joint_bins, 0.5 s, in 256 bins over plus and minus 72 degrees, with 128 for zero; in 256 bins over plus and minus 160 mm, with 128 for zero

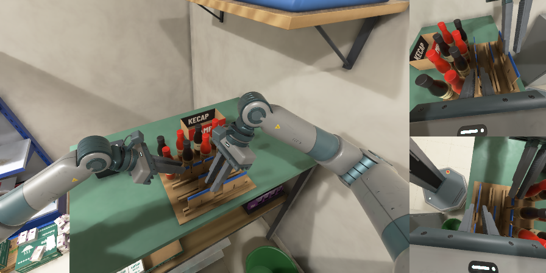R joints 59 32 -56 121 -92 96 -31, 465 -56 972, -16 38 -91, 92 38 0, 22. L joints 43 42 -49 127 -115 62 0, 541 46 964, 30 -71 -64, -92 -38 0, 15. Torso joints 729. Base. Head -5 42. Camera 139 -6 1461, 74 -6 -67, -8 -100 0

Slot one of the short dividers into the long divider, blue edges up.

124 126 124 128 121 125 126 44 126 123 125 123 123 126 127 30 128 128 128 128 128 128
